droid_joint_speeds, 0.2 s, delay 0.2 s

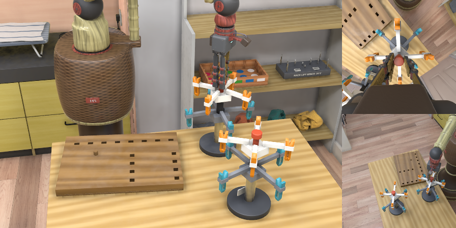R joints -44 33 18 61 0 67 169, 554 510 286, 1 0 -100, -82 57 -1, 31. Torso joints 277. Camera 1973 252 1059, -84 5 -54, 6 100 0

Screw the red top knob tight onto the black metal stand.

[0.00, 0.00, 0.00, 0.00, 0.00, 0.00, 0.00, 0.68, 0.000]
